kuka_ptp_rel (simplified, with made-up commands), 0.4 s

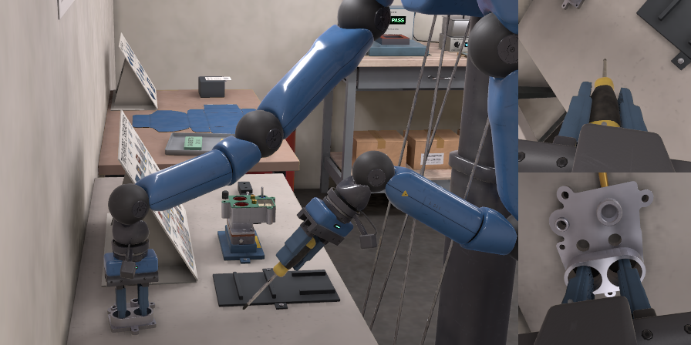R joints -14 47 34 0 -81 114, 661 -71 21, 0 0 -100, -99 17 0, 29. L joints -24 -20 139 0 -79 -54, 399 71 147, 58 -27 -77, -81 -28 -52, 29. Torso joints 705. Base. Camera 1075 1293 746, -42 -86 -30, -90 44 2

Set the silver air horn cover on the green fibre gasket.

R: PTP_REL {A1 -0.02, A2 0.25, A3 -0.55, A4 0.00, A5 0.24, A6 0.01}
R: GRIP(0.3)
L: GRIP(0.0)
